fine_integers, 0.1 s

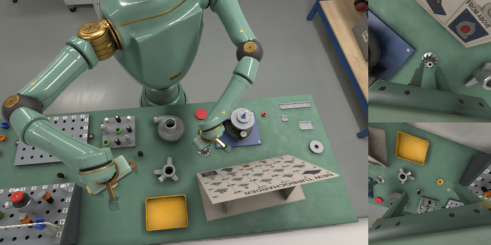R 462 -421 285, 0 0 -100, 0 -100 0, 110. L 474 -72 62, -1 0 -100, 1 -100 0, 28. Base. Camera 683 -344 1014, -33 25 -91, 58 81 1
46180,-42132,28506,-31371,54,-22,11000,47408,-7169,6180,31406,140,-116,2780,0,0,0

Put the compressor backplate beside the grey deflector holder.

46163,-42111,28519,-31375,56,-25,11000,47461,-6559,11218,31411,170,-152,2779,9,-3,1
